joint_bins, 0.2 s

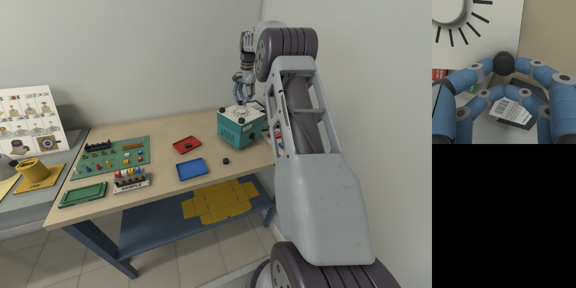R joints 18 51 47 0 82 -43, 1008 -226 170, 0 0 -100, 91 42 0, 21, tips 19 -18 146, 18 19 146, -18 6 142, -18 -5 142. Torso joints 319. Base. Head -19 39. Camera 320 162 503, 74 -26 -63, -33 -94 0

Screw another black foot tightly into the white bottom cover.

129 122 140 128 122 218 13 128 128 128 128 128 128 128 128 128 128 128 128 128 128 128 128 128 128
